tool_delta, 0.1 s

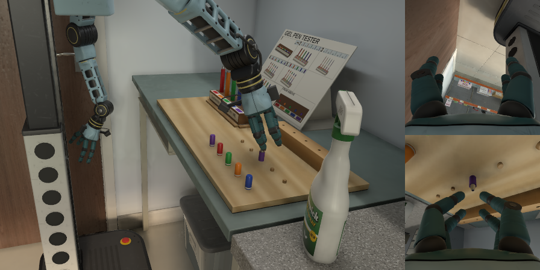R 180 335 766, 42 91 -8, 18 0 98, 24, tips 19 -20 131, 19 20 131, -19 20 131, -19 -20 131. L -499 680 1343, -51 86 -8, 55 25 -79, 112, tips 19 66 131, 19 -66 131, -19 -66 131, -19 66 131. Base. Camera 1323, 2 40 92, 100 -5 0

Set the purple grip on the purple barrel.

R508501514500500500499t500500500i500500500r500500500 L500500500r500500500 B500500500
